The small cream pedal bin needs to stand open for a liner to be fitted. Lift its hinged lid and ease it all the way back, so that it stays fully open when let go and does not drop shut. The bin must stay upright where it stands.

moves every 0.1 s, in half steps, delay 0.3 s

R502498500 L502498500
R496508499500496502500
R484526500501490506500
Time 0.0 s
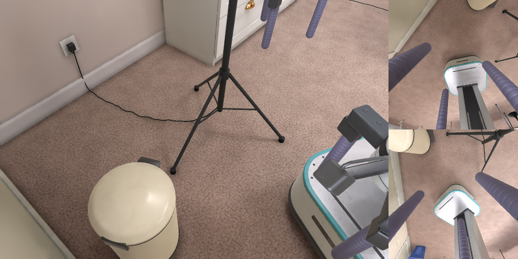C551 R548584385500600500462500593116e605444361 L555589284500600500462500593116e621454268

R469550501505484511500
R455570501506476515500
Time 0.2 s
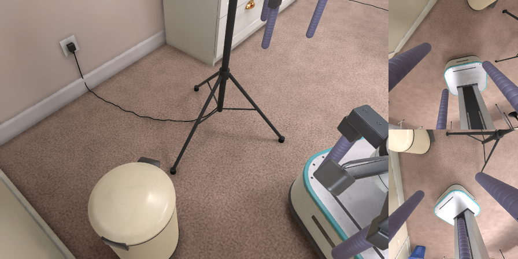C551 R548585385500600500462500592116e605444361 L555589283500600500462500593116e621454269

R446582499507472519500
R444586499507470521500
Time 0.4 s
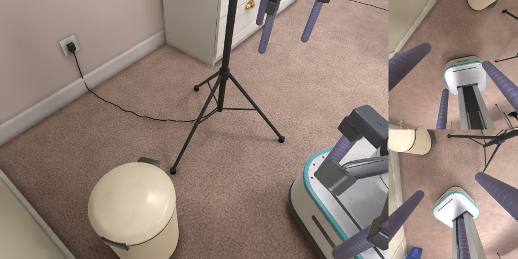C551 R545591385496600501456497590116e598445363 L555589283500600500462500593116e621454268

R444588499507468521500
R442586498507468521500
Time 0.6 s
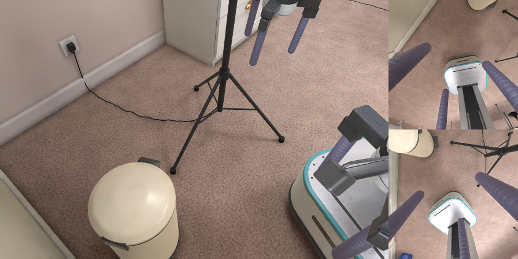C551 R540597385492600503449494586116e593447366 L555589283500600500462500593116e621454268

R442586498505470521500
R442586498505470521500
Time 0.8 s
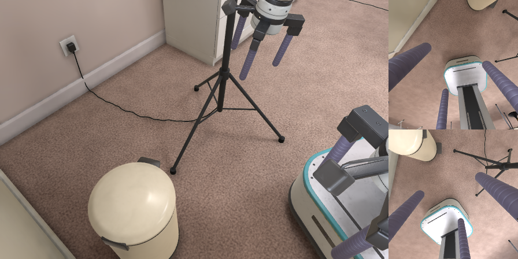C551 R534607385484599504440487579116e581451373 L555589283500600500462500593116e621454268

R442588498508468523500e415598566
R441586496508468523500
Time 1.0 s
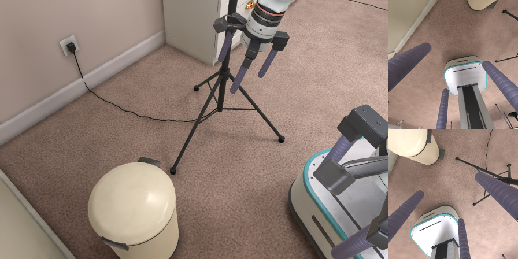C551 R527617385477597504432481571116e570458381 L555589284500600500462500593116e621454268

R443586495505470521500
R443584495505470521500
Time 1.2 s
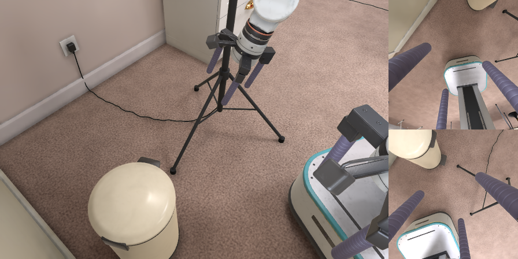C551 R521627385469595503426474562116e560467389 L555589284500600500462500593116e621454268

R443586495505468521500
R443586493505468521500
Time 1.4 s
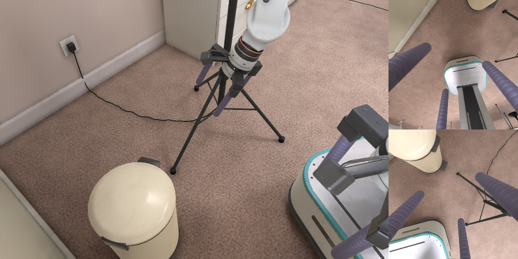C551 R513639384460592501421465550116e549484396 L555589284500600500462500593116e621454269

R443586493507468521500e469614516
R443584493507468521500e477614514
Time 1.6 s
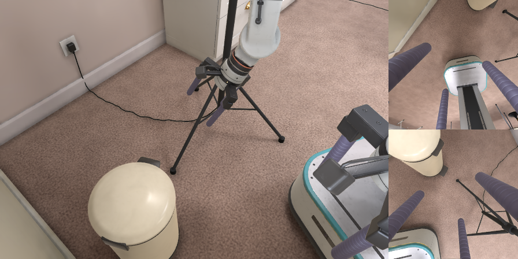C551 R508647384455589499419460543116e546490397 L555589284500600500462500593116e621454268

R443584495505468521500e484612504
R445584495505468519500e490616502
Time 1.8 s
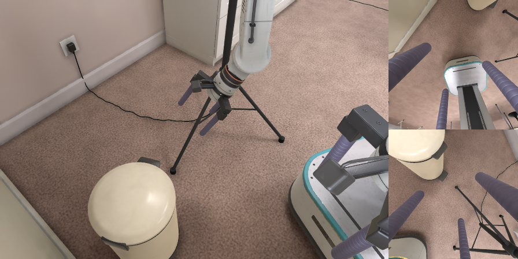C551 R502657383449586495418453532116e542501399 L555589284500600500462500593116e621454269

R449578494507472519500e498606500
R454568497504474517500
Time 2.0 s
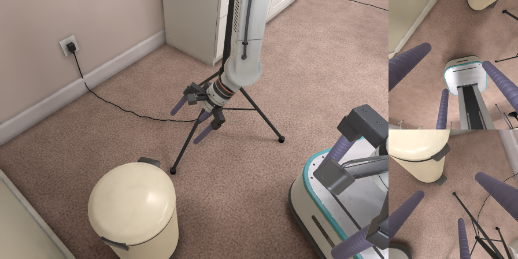C551 R495666383444582491418446521116e539513400 L555589284500600500462500593116e621453269

R468556495503480514500
R477536497502486510500
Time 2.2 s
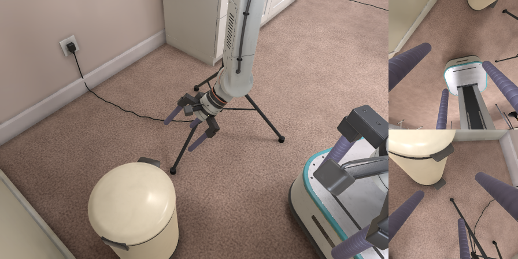C551 R488678382438577485421439508116e538531400 L555589284500600500462500593116e621453268

R486516495501492506500
R496504499500496502500
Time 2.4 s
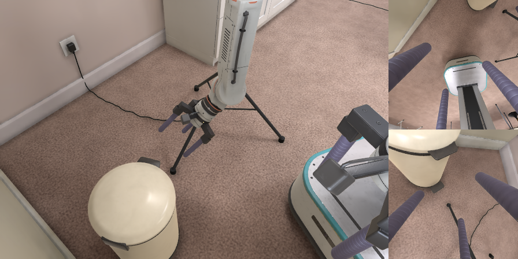C551 R485683382436575482424436502116e538536400 L555590284500600500462500593116e621453269

hold
R502498500
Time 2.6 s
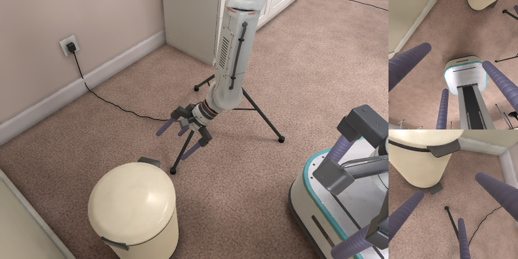C551 R482687382435573480425433498116e539542400 L555589284500600500462500593116e621453269

hold
hold
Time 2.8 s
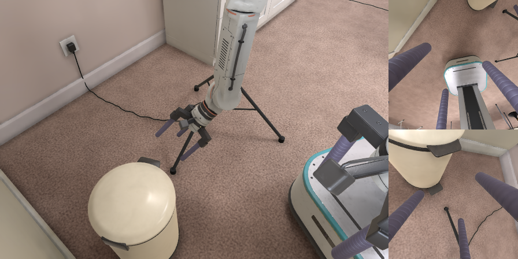C551 R482687382435573479426433497116e539543400 L555589284500600500462500593116e621453268

hold
R501494498
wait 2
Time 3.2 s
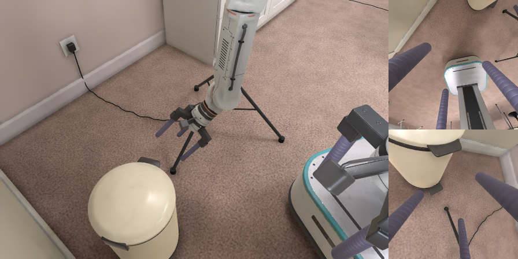C551 R482687382435573479426433497116e539543400 L555589284500600500462500593116e621453268

hold
R485516496
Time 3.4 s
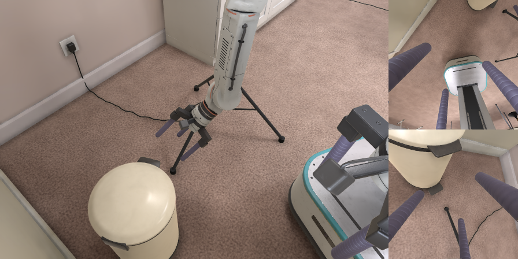C551 R482687381435573479426433497116e539543400 L555589284500600500462500593116e621453268

R465538490
R454552487
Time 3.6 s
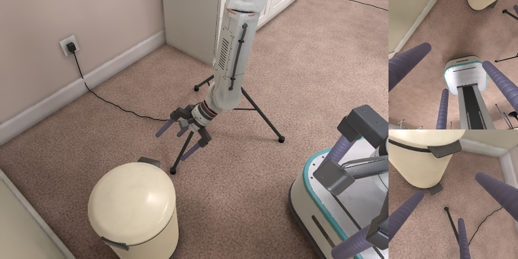C551 R482687382435573479426433497116e539543400 L555589284500600500462500593116e621453268

R451554483
R453550485
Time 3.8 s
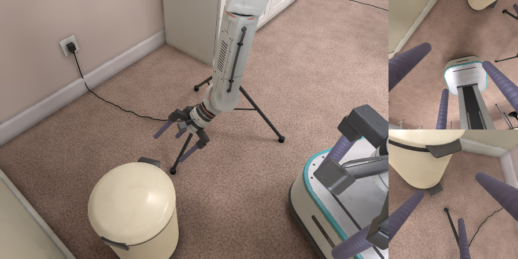C551 R478691381435573479426433497116e540548398 L555589284500600500462500593116e621453268

R462540487
R473524492
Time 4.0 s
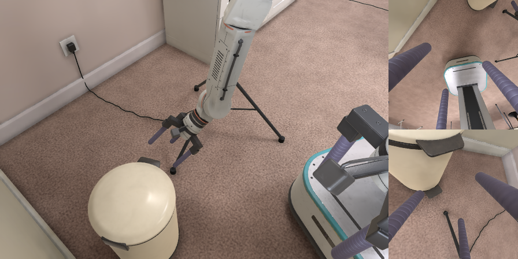C551 R473698379435573479426433497116e542557396 L555589284500600500462500593116e621453269

R483508496
R491488496
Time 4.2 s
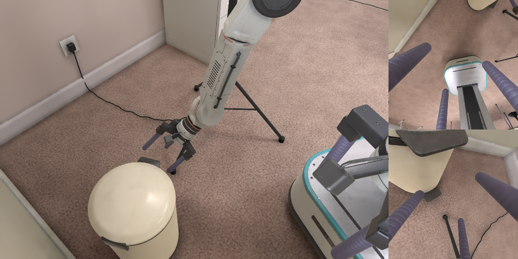C551 R468703377435573479426433497116e545564395 L555589284500600500462500593116e621453269

R498470499e487474507
R500448500e478448511
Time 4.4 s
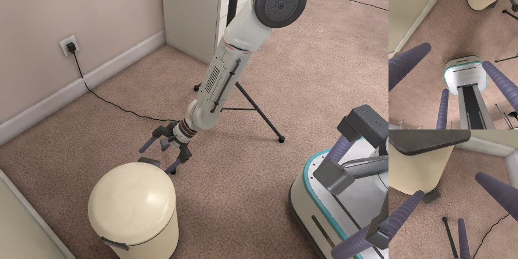C551 R466704377435573479426433498116e546566395 L555589284500600500462500593116e621453269

R502434500e475430508
R501414494e473416507
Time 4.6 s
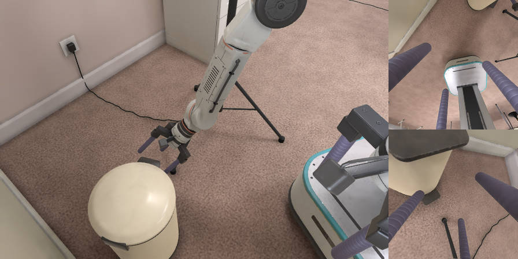C551 R465702377435573479426433497116e545564395 L555590284500600500462500593116e621454268

R499402488e476404504
R497396478e482398494
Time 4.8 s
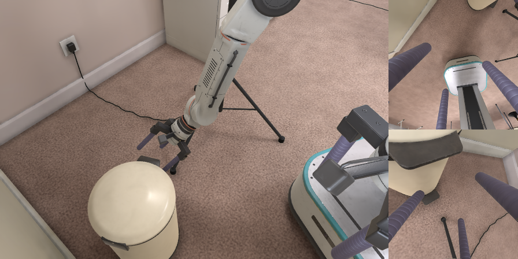C551 R466697377435573479426433497116e544561396 L555589284500600500462500593116e621454268

R496394468e488400482
R496396456e492406473
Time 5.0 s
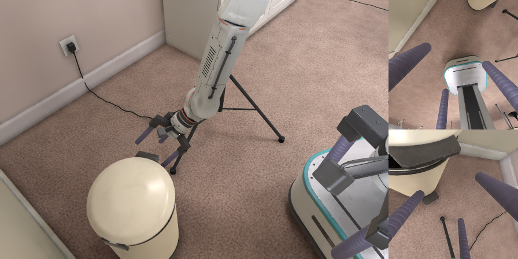C551 R466688376435573479426433497116e540551396 L555590284500600500462500593116e621454268

R493400444e499412463
R490408434e504424456
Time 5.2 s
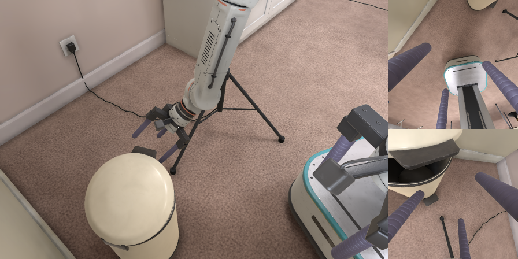C551 R465677374435573479426433497116e538539396 L555589284500600500462500593116e621454268

R488414427e509430442 L502498500
R487422419e513440433
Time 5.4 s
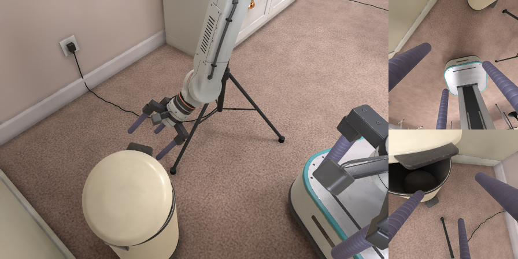C551 R464665369435573479426433498116e537528394 L555589284500600500462500593116e621453268

R485430413e517452424
R482438410504498499500e520462419
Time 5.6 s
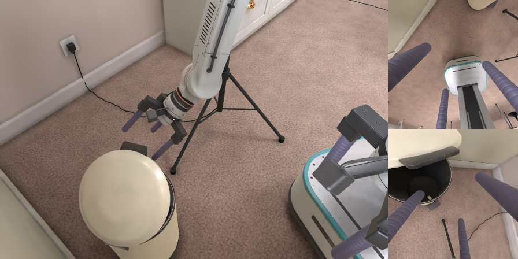C551 R463656362435573479426433498116e538519390 L555589284500600500462500593116e621454268

R483446412e522474419
R481454412e522486421
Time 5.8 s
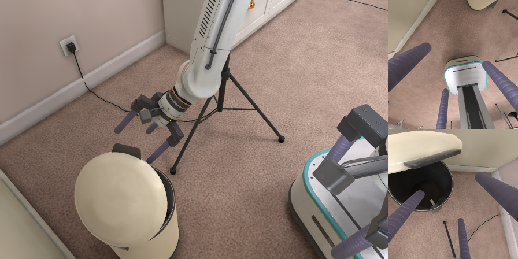C551 R461648353435573479426433498116e539512383 L555590284500600500462500593116e621454269

R482462416e523496425
R483470422e521504433
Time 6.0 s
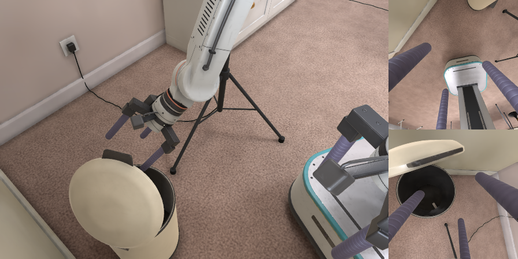C551 R459641344435573480425433497116e541507375 L555589284500600500462500593116e621454269

R483478430e520512440
R485484440e518518446
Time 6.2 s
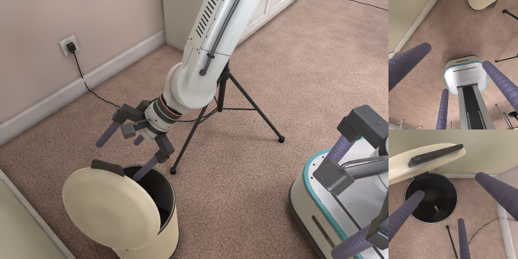C551 R457637335435574480425434497116e544505367 L555589284500600500462500593116e621454269

R488488449e516520455
R490492459e512520466
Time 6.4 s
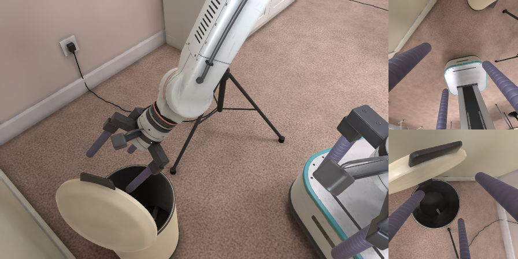C551 R455634325435574480425434497116e548505356 L555589284500600500462500593116e621454269

R494494466e508520473
R496496474e507518478
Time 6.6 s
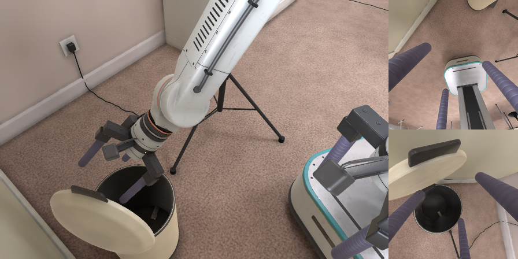C551 R453633320436574480425434496116e549506353 L555590284500600500462500593116e621454269

R495496481502500501500e506518482
R496498484e505516486
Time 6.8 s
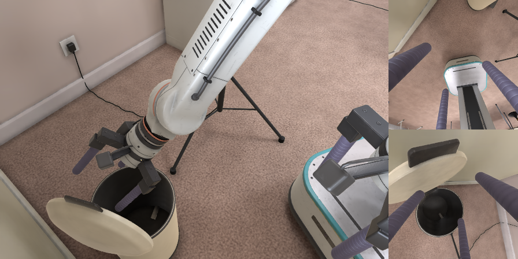C551 R452633316435574480425434496116e550507349 L555590284500600500462500593116e621454269

R500498490500500500500e502514489
R501496494e501510494
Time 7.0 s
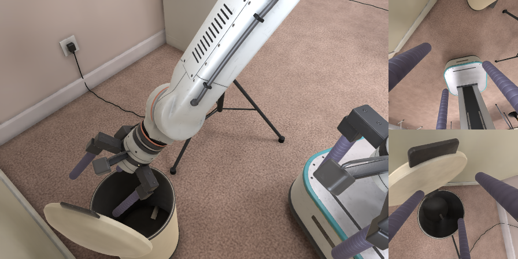C551 R451633313435574480426433496116e552509346 L555590284500600500462500593116e621454269

R502498500
hold
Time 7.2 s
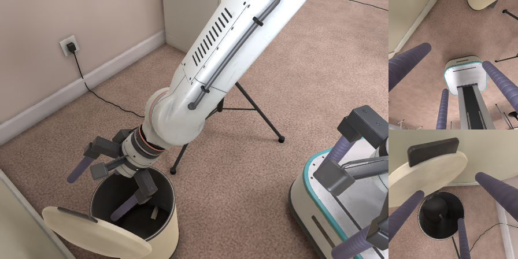C551 R451633311435574481426433496116e552509345 L555589284500600500462500593116e621454269

hold
hold
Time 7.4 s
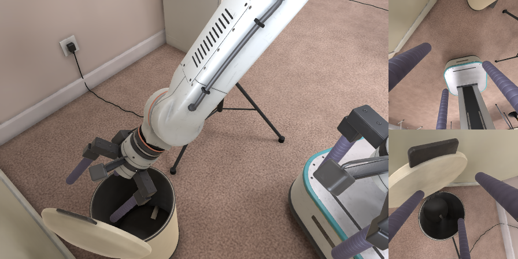C551 R451633311435574480425433496116e552510345 L555590284500600500462500593116e621453269

hold
hold
R502498501
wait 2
R507478519
R512456540
R516436558
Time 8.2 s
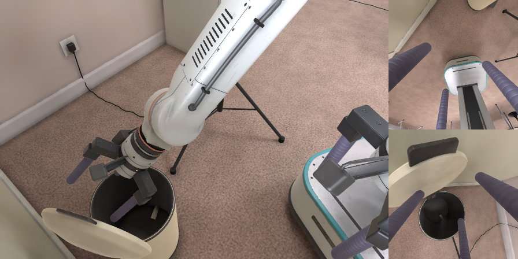C551 R451633311435574480425433496116e552510345 L555589284500600500462500593116e621454269

R521426569
R522422573
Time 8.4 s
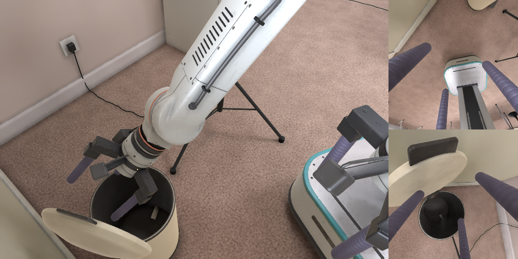C551 R452630314435574481426433496116e552504348 L555590283500600500462500593116e621454269

R521426569
R516440556
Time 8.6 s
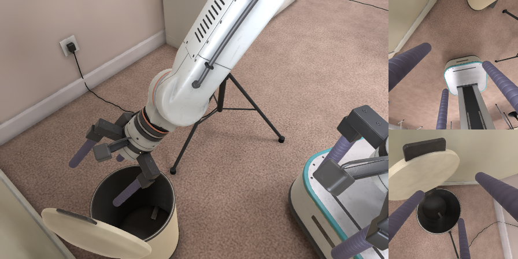C551 R453625319435574481426433496116e552499351 L555590284500600500462500593116e621454269

R512458540
R507478521
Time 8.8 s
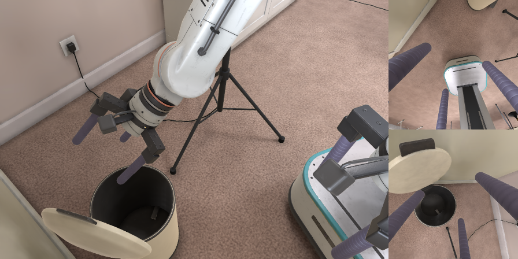C551 R455616327435573480426433496116e552490359 L555589284500600500462500593116e621454269

hold
hold
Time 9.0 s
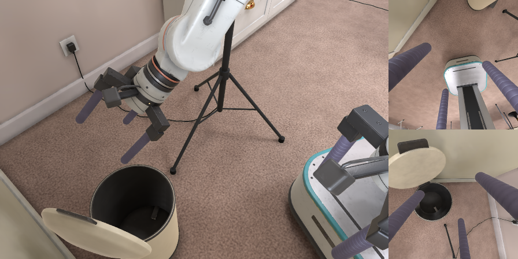C551 R457610333435573480426433496116e553483365 L555589284500600500462500593116e621454269

hold
hold
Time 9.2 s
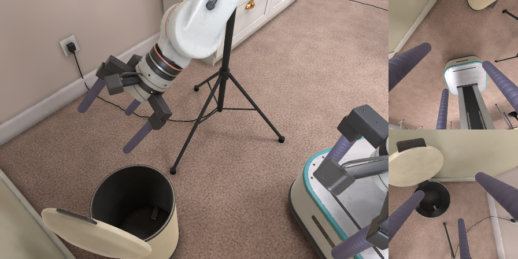C551 R458607336435574480426433496116e554480368 L555589284500600500462500593116e621454269

hold
hold
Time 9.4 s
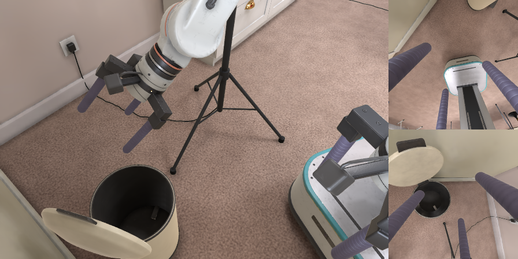C551 R458607336435574480425434496116e554480367 L555590284500600500462500593116e621454269

hold
hold
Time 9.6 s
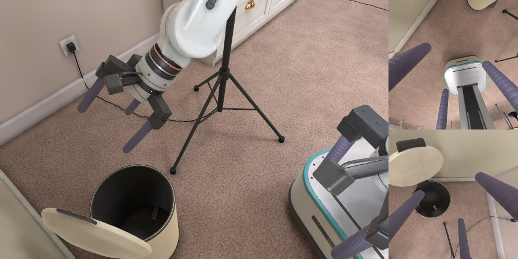C551 R458607336435574480425433496116e554480367 L555589284500600500462500593116e621454269

R502496500
hold
